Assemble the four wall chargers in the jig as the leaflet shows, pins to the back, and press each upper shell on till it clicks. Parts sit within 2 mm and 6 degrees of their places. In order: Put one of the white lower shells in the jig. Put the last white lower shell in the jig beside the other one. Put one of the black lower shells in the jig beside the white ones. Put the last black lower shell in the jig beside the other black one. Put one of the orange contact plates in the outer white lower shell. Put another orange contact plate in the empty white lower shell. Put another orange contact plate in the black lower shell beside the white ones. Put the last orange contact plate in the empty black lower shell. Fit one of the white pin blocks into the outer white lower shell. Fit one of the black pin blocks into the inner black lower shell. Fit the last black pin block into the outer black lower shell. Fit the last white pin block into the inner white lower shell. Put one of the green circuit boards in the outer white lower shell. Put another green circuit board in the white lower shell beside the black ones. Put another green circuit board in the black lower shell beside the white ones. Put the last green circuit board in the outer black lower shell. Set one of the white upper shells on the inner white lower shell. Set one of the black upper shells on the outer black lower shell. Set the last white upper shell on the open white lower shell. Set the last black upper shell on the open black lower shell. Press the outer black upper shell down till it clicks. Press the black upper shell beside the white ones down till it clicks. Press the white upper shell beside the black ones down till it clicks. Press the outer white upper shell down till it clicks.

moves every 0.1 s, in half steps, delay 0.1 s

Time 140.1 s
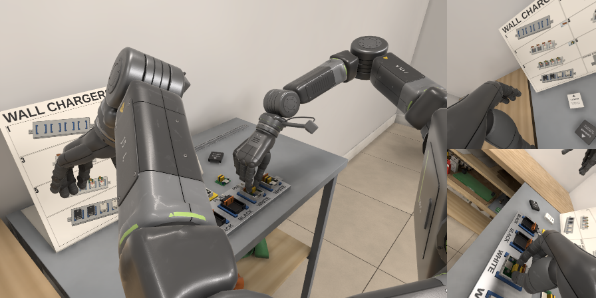C529 R518626423499600497431497427002t515534625i516559626m507544565r490542558l479541553e598556481 L452583355500600500591500458096t515512623i521394624m504394625r487393622l472396602e498557272

R502498499
hold
hold
hold
R502500499t501505499i501495499
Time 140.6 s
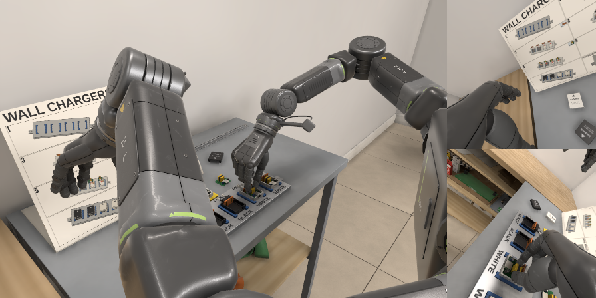C529 R518626422500600497431497427002t515534625i516559626m507544565r490542558l479541553e598556481 L453583355500600500591500458096t515512623i521394624m504394625r487393622l472396602e498557272

R502502499t499500500i500499500
Rt500499500i500501500
Rt500498500i500501500
R503498500t500497500i499502500
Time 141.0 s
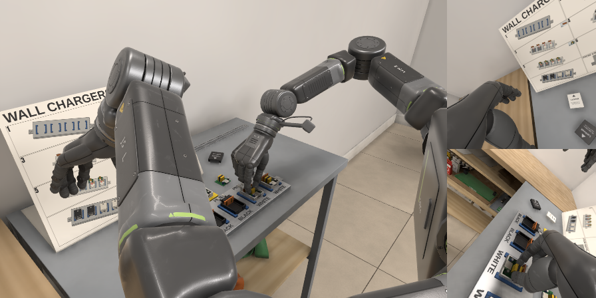C529 R518626422500600497431497427002t515534625i516560627m507544565r490542558l479541553e597556481 L453583355500600500591500458096t515512623i521394624m504394625r487393622l472396602e498557272

R503494500t500496500i499503500
R502482499t500490500i499509499m500499503r500500502l500499502
R496468505t500484499i499515498m500499505e502484496
R475458527503496500500t500483499i500515499m500500504r500497504l500499505
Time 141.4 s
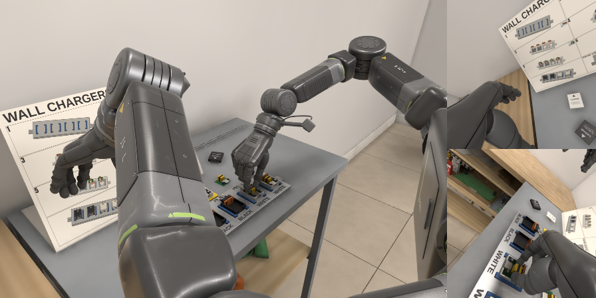C529 R518625422500600497431497427007t515531625i515563626m507544565r490542558l479541553e598556481 L453583355500600500591500458096t515512623i521394624m504394625r487393622l472396602e498557272

R448458554503494500500t500492499i500508500m500500502r500497504
R424474576504492499500t500498500m500500505l500499504
R418496585504490499500t500502500i500499500r500500502l500500502e447528488
R432516570e449528487
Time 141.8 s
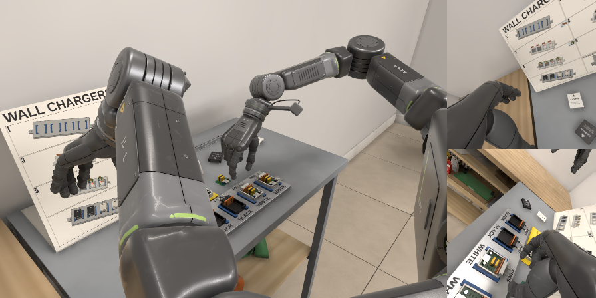C529 R509618431500600498434499425027t515517624i515576625m507543570r490539563l478539558e594556480 L453583355500600500591500458096t515512623i521394624m504394625r487393622l472396602e498557272

R453526551503494500500r500501501e460526489
R479520525r500501501l501500501e478516493
Rr500501502e490506497
hold
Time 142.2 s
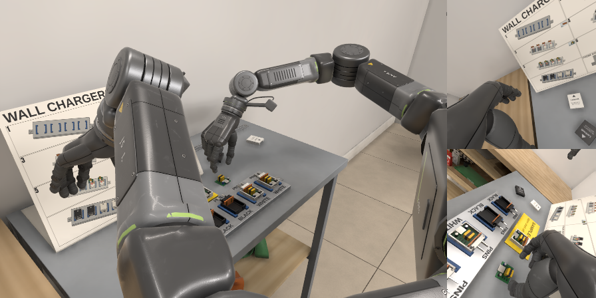C529 R499622442501600500437500422026t515518624i515575625m507543574r490540564l478539559e587561478 L452583355500600500591500458096t515512623i521394624m504394625r487393622l472396602e498557272

hold
hold
R502520499t500504500i500496500
R503542498
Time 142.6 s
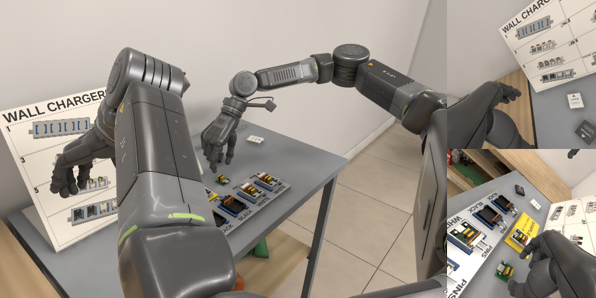C529 R499623442500600500437500422024t515519624i515575625m507543574r490540566l479539560e586561478 L453583355500600500591500458096t515512623i521394624m504394625r487393622l472396602e498557272

R503548498t500504500i500496500
R502532499t500504500i500496500
R502514499i500496500
Rt500503500i500496500e499498498
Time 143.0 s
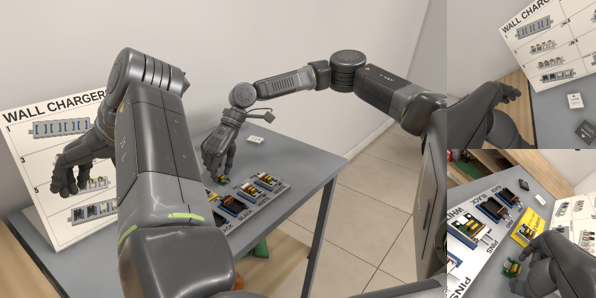C529 R499630442500600500437500422018t515524624i515570625m507543574r490540566l479539560e586565478 L453583355500600500591500458096t515512623i521394624m504394625r487393622l472396602e498557272

Rt500504500i500496500
Ri500496500
Rt499504500i500496500
Rt499504500i500496500
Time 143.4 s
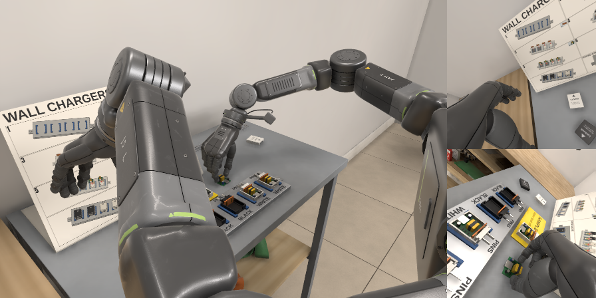C529 R499631442500600500437500422011t515528624i515565625m507543574r490540566l479539560e586565478 L453583355500600500591500458096t515512623i521394624m504394625r487393622l472396602e499557272

Rt499504500i500496500
Rt500504500i500495500
Rt500504500i500495500
Rt501504500i501495500
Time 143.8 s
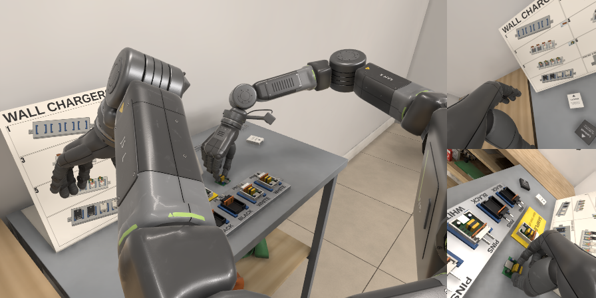C529 R499631442500600500437500422004t515533624i516560626m507543574r490540566l479539560e586565478 L453583355500600500591500458096t515512623i521394624m504394625r487393622l472396602e499557272

Rt501500500i500499500
Rt501504498i501495498r500500499l500500499
Rt500507497i501493497m500500497r500500497l500500497
Rt500507498
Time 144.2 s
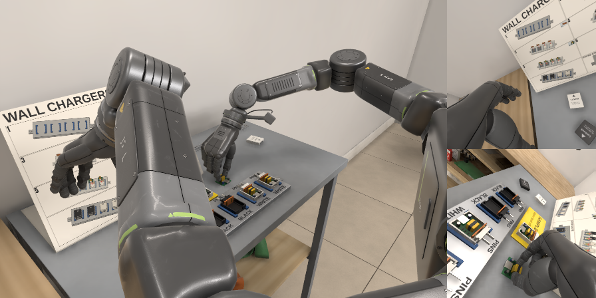C529 R499631442500600500437500422003t515533624i516558625m507543574r490540565l479539559e586564478 L453583355500600500591500458096t515512623i521394624m504394625r487393622l472396602e499557272

R502496499t500508498m500500497r500500497l501500497
R502482499m500500497r500500497l501500498
R502464496498500501500m500500497l500500498
R506440481498502504500i501493498m500500497r500500497l500500498
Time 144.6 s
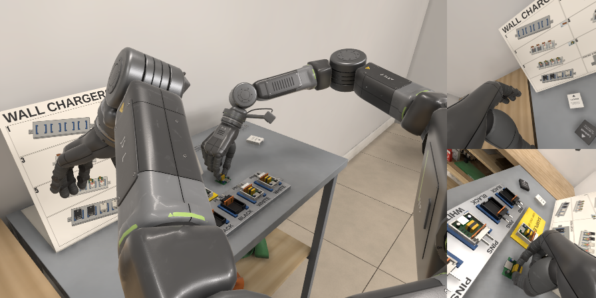C529 R499628442500600500437500422002t515534624i516559625m507543569r491540561l479539556e586564478 L453583355500600500591500458096t515512623i521394624m504394625r487393622l472396602e499557272

R512428457497504507500e514460500
R520438425498506511500m500500497r499501498l500501498e519454499
R528462397496508512500e513458498
R529484386495508513500e503462490
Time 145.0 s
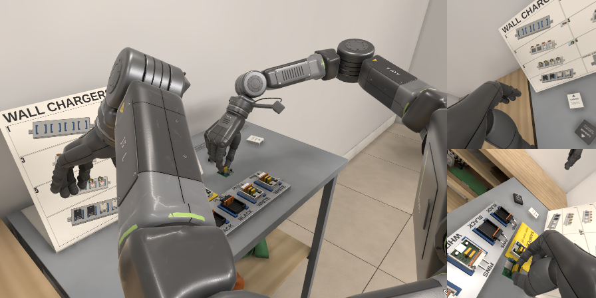C529 R501618432495600499435496424002t515534624i516558625m507544566r490541559l479540554e589558478 L453583355500600500591500458096t515512623i521394624m504394625r487393622l472396602e498557272

R529498389494508512500m500501499r500501499l500501499e491460484
R524506409497506510500e483462480
R519510433497504507500e479466478
R511506463
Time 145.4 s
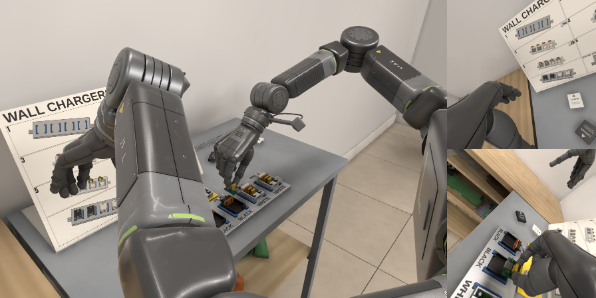C529 R506618412488599497432489427002t515534624i516558625m507544565r490542558l478541553e588550475 L453583355500600500591500458096t515512623i521394624m504394625r487393622l472396602e498557272

R504502485498500501500
R502498499
R503498500
hold
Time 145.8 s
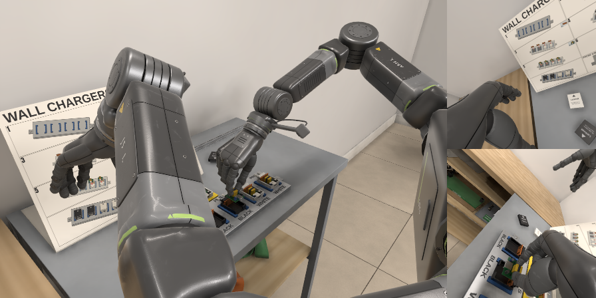C529 R506618409487599496432488428002t515534624i516558625m507544565r490542558l478541552e586547474 L453583355500600500591500458096t515512623i521394624m504394625r487393622l472396602e498557272

R502504499
R502514499500502500500
R503522500500502497500
R503522500t502507498r500501499
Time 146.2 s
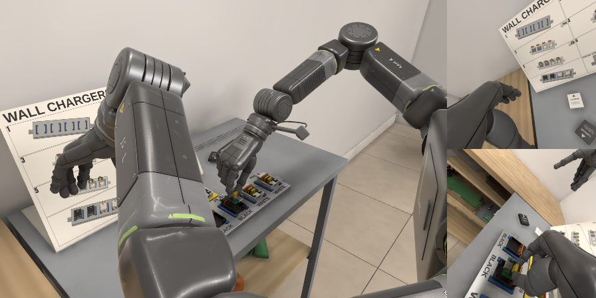C529 R506621409487599496431489428002t515534624i516558625m507544565r490542558l478541552e586547473 L453583355500600500591500458096t515512623i521394624m504394625r487393622l472396602e498557272

R501516502
R500512500
R503506500
R507502500
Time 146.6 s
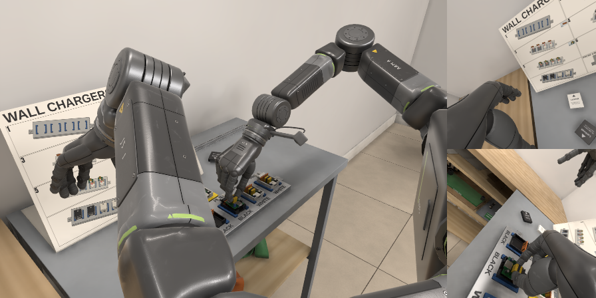C529 R506624409488599496431489428003t516534624i516558625m507544565r490542557l478541552e584548473 L453583355500600500591500458096t515512623i521394624m504394625r487393622l472396602e498557272

R507502500501502494500
R500504500504500485500
R496506498503500480500
R493506497502498482500
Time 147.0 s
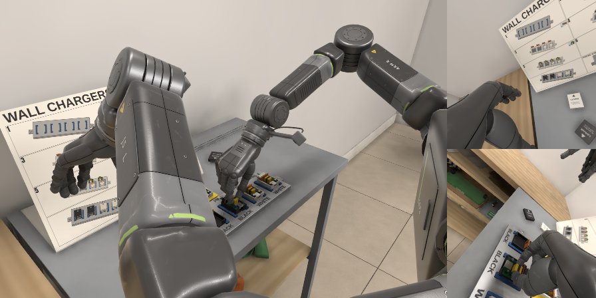C529 R507625409496600498430496428002t515534624i516559625m507545565r490542557l478541552e582549472 L453583355500600500591500458096t515512623i521394624m504394625r487393622l472396602e498557272

R496504498502500489500
R500500500501500494500
Rt500506499
hold
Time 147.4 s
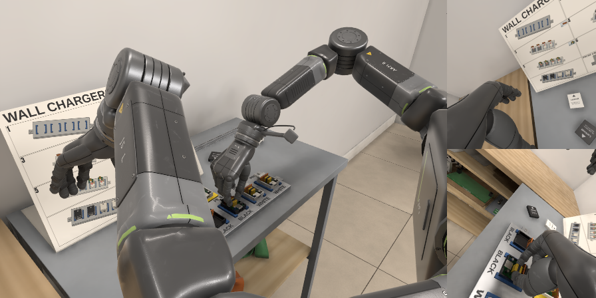C529 R506626409501600499430500428002t516534624i516559625m507545565r490542557l478541552e580550471 L453583355500600500591500458096t515512623i521394624m504394625r487393622l472396602e498557272

hold
R502500499t501505499i501495499
Rt500502500i500498500
R503500500t500499500i500501500
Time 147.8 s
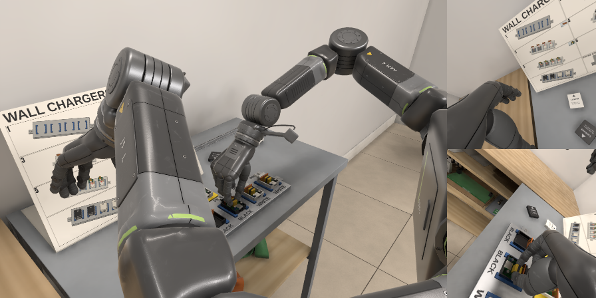C529 R506626409501600499430500428003t515533624i516559626m507544565r490542557l478541552e580550471 L453583355500600500591500458096t515512623i521394624m504394625r487393622l472396602e498557272

hold
R503496500t500498499i500502499
R503492500t500497500i499502500
R503480500t500493500i499507500m500500501r500499501l500500501e504490499
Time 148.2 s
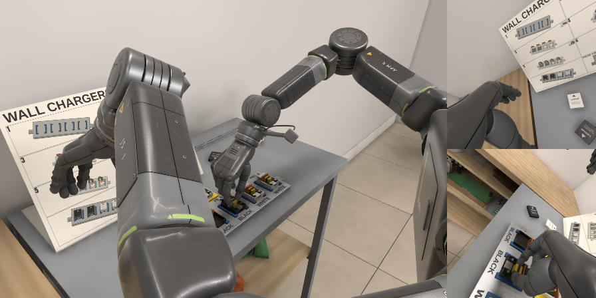C529 R506625409501600499430500428006t515532624i516561625m507545565r490542557l478541552e580550471 L453583355500600500591500458096t515512623i521394624m504394625r487393622l472396602e498557272

R503468508t500488500i499512500m500501503r500499502l500500503e511488502
R510460542502500506500t500488500i500512500m499501504r500498506l501498505e536492516
R519462585507498510500t500492500m499499506e567508536
R525470622509498516500i500504500m500498506r500499504l500500502e588520545
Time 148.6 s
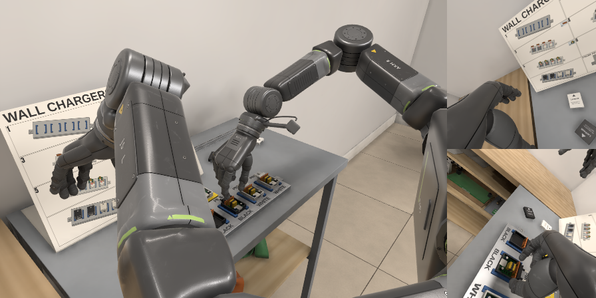C529 R507620414499600500430499428023t515520624i515573625m506545568r490540561l479540556e583548472 L453583354500600500591500458096t515512623i521394624m504394625r487393622l472396602e498557272

R527488638512496516500m500499504r500500502l500500502e594536546
R515496646512496521500m500500503r500500502e589542540
R500498645513496522500r500500502l501499502e567544529
R474498636515496524500r500500502e534538517
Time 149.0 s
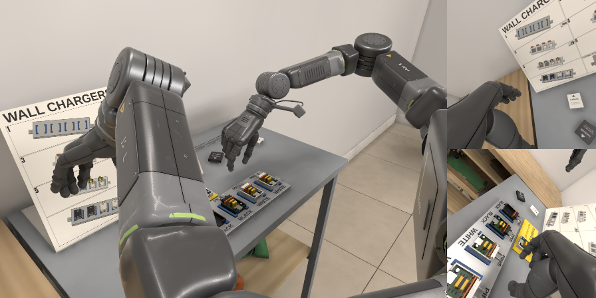C529 R509617444484598508433495426026t515518624i515575625m506544574r490540565l479539559e604556482 L453583355500600500591500458096t515512623i521394624m504394625r487393622l472396602e498557272

R449500625516496523500e502534506
R422502614516496523500e470532499
R405500602515496524500e445530492
R392498589515496524500e425536484
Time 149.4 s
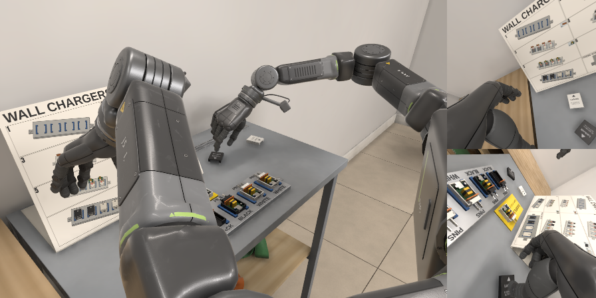C529 R498618465471595515435493424026t515518624i515575625m506544574r490540566l479539560e603561483 L453583355500600500591500458096t515512623i521394624m504394625r487393622l472396602e498557272

R386498581515496524500e409540476
R387500573513498522500e405542467
R391502568511498519500e393544453
R407512556509498516500e396546446
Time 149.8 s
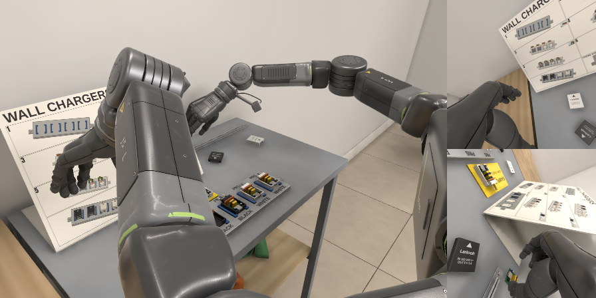C529 R476618482458588522438490422026t515518624i515575625m506544574r490540566l479539560e587568479 L453583355500600500591500458096t515512623i521394624m504394625r487393622l472396602e498557272

R430526543506498513500e408544443
R459524525
hold
R497500500
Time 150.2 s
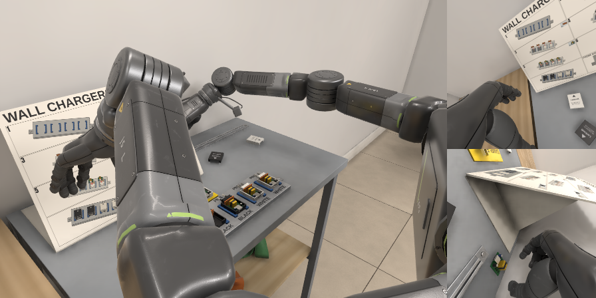C529 R463622490452584524440488421026t515518624i515575625m506544574r490540566l479539560e569577469 L453583355500600500591500458096t515512623i521394624m504394625r487393622l472396602e499557272

hold
hold
R501520494t500504500i500496500
R499542491t500505500i500495500
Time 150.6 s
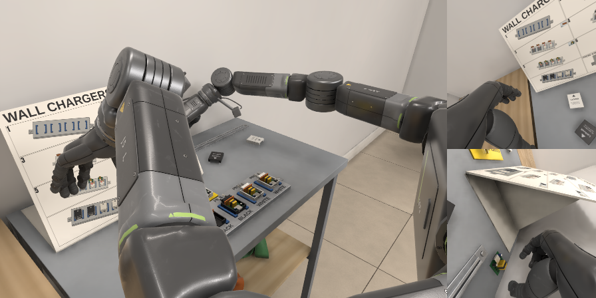C529 R463623490452584524440488421025t515519624i515575625m506544574r490540566l479539560e569577468 L453583355500600500591500458096t515512623i521394624m504394625r487393622l472396602e499557272

R499546491
R499530496t500504500i500495500
R502514499t500503500i500495500
Rt500503500i500495500
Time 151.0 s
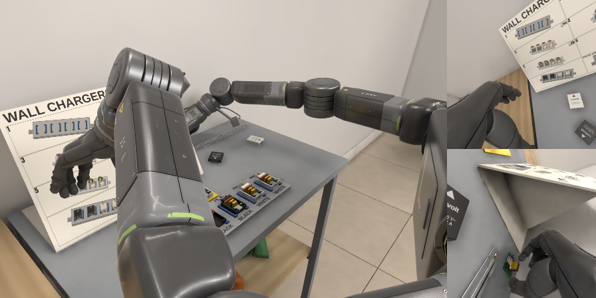C529 R462630489452584524440488421018t515524624i515570625m506544574r490540566l479539560e568581468 L453583355500600500591500458096t515512623i521394624m504394625r487393622l472396602e499557272

Rt500504500i500495500
Rt500504500i500495500
Rt500504500i500495500
Rt500504500i500495500
